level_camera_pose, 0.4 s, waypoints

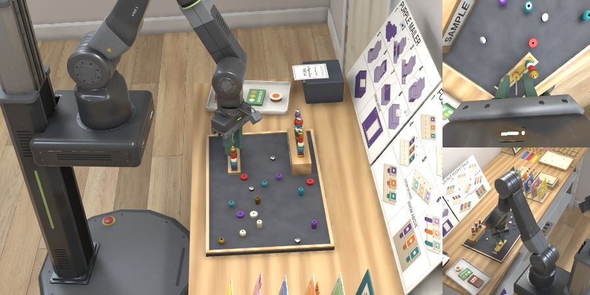R -41 1189 1429, 0 100 0, -65 0 -76, 27. Camera 1244, -4 64 77, 100 6 0
R490797607500600500435500424027

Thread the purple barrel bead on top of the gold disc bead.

R491781605
